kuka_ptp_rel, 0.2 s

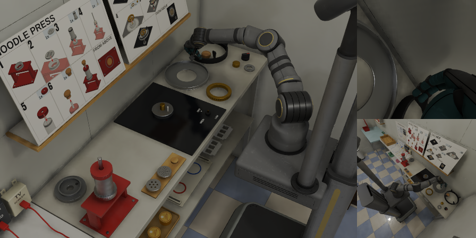R joints -126 -65 -126 67 -96 47 31, 604 -318 94, -14 -42 -89, 95 -31 -1, 54, tips 12 6 105, 18 73 106, 4 73 105. Torso joints 537. Base. Camera -126 1097 1186, 36 -63 -69, -87 -50 0

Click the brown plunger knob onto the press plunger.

PTP_REL {A1 -0.04, A2 -0.03, A3 -0.01, A4 -0.05, A5 0.00, A6 0.01, A7 -0.02}
GRIP(54.4)
SET_base({forward 1.8, left -43.1, turn_left -0.01})
